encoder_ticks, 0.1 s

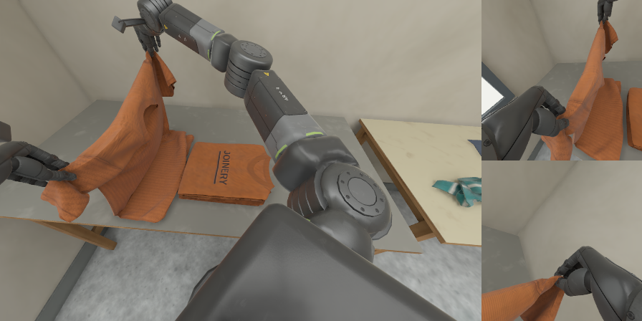R joints 104 32 -85 39 -115 46 -161, 776 -385 368, 41 -15 -90, 90 -8 42, 0, tips 15 40 125, 22 52 126, 3 47 125, -13 46 122, -28 49 109. L joints 75 30 -55 117 51 -86 70, 482 17 276, 8 -35 -93, -98 14 -14, 0, tips 14 -38 125, 21 -51 126, 4 -51 126, -12 -47 122, -27 -49 109. Torso joints 288. Base. Head -50 48. Camera 66 -62 575, 40 -51 -76, -77 -64 3
3232,2412,1084,2496,735,2572,211,0,15,40,125,22,52,126,3,47,125,-13,46,122,-28,49,109,2901,2387,1424,3376,2625,1069,2842,0,14,-38,125,21,-51,126,4,-51,126,-12,-47,122,-27,-49,109,288,0,0,2048,1479,2593

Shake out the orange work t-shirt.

3231,2402,1085,2482,737,2569,206,0,19,71,109,19,32,117,5,39,121,-13,47,122,-28,50,109,2901,2387,1424,3374,2625,1070,2841,0,19,-70,110,19,-32,117,5,-42,121,-12,-47,122,-28,-49,109,288,0,0,2048,1480,2593
